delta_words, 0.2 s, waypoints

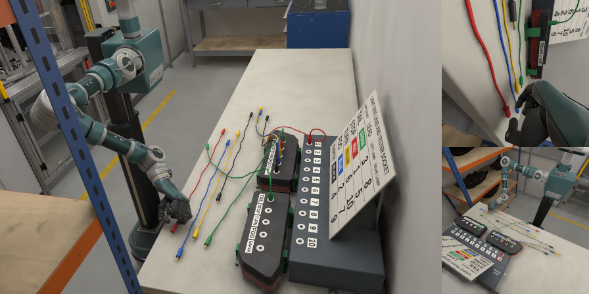R -223 765 739, -21 66 -72, 96 -1 -29, 10, tips 17 29 106, 18 65 107, 7 44 74, -10 40 66, -21 39 60. Base. Camera 788, -5 55 83, 100 10 0

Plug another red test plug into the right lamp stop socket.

R left 1 down 18 near 4 tipaway 1 close 2t500502499i500498499m500500500r500500499l500500500 B500500500
